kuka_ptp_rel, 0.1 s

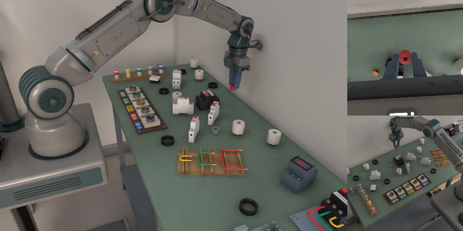R joints -14 55 -4 59 4 66 9, 716 137 905, 0 0 -100, 1 -100 0, 25. Torso joints 502. Base. Camera 137 -729 1378, 30 80 -52, 94 -35 0

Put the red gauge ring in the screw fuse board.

PTP_REL {A1 -1.07, A2 -3.57, A3 -0.01, A4 6.66, A5 -0.08, A6 -3.08, A7 0.75}
GRIP(0.1)
